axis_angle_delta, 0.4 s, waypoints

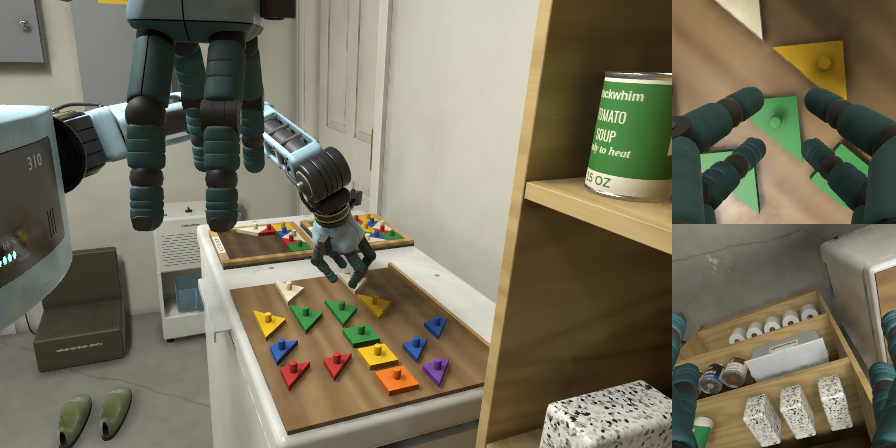R 406 -267 398, 0 0 -100, 0 100 0, 112, tips 19 -66 131, 19 66 131, -19 66 131, -19 -66 131. L 527 256 96, 22 37 -90, 85 -52 -1, 23, tips 19 20 131, 19 -20 131, -19 -20 131, -19 20 131. Base. Camera 474 -575 473, 4 95 -32, 100 -3 2

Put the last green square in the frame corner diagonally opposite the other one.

right position: 0.0 -0.1 0.0; rotation: 0.97 -0.22 0.03 0.1
left position: 2.9 -7.0 -1.9; rotation: -0.35 -0.17 0.92 1.4; gripper: 2.3; thumb: 0.0 0.0 0.1; index: 0.0 0.0 0.0; middle: 0.0 0.1 0.0; ring: 0.0 0.0 0.0
base: 0.0 0.0 0.0
